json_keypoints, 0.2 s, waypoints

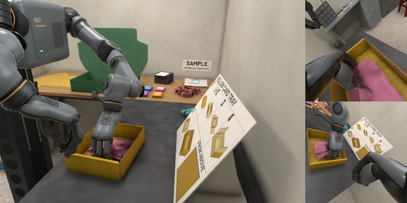R 421 -445 181, 0 1 -100, 84 54 0, 0, tips 17 42 123, 24 53 124, 6 50 125, -13 51 121. L 432 -249 41, 2 15 -99, 14 98 16, 37, tips 17 -20 124, 26 -73 125, 6 -73 125, -15 -73 121. Base. Camera 680 -813 444, -14 92 -35, 99 16 1
{"right": {"points": [421.6, -445.6, 300.7, 412.8, -450.2, 180.7, 429.7, -439.5, 180.7], "thumb": [16.7, 41.9, 122.6], "index": [24.0, 53.1, 124.4], "middle": [5.6, 50.4, 124.7], "ring": [-13.0, 51.5, 120.8]}, "left": {"points": [429.9, -267.2, 159.8, 436.3, -221.0, 45.6, 428.6, -276.5, 36.8], "thumb": [17.1, -19.9, 123.7], "index": [25.9, -72.8, 124.8], "middle": [5.6, -73.4, 124.8], "ring": [-15.0, -73.3, 120.5]}, "base": [0.0, 0.0, 0.000]}

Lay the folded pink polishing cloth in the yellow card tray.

{"right": {"points": [421.6, -445.3, 300.8, 412.9, -450.0, 180.8, 429.7, -439.3, 180.9], "thumb": [16.8, 43.0, 122.2], "index": [24.0, 50.9, 123.6], "middle": [5.6, 50.0, 124.5], "ring": [-12.6, 51.5, 120.8]}, "left": {"points": [429.8, -265.8, 163.4, 435.7, -226.6, 46.6, 428.0, -283.0, 41.3], "thumb": [17.1, -19.1, 123.6], "index": [26.0, -72.7, 124.8], "middle": [5.6, -73.7, 124.8], "ring": [-15.0, -73.9, 120.8]}}
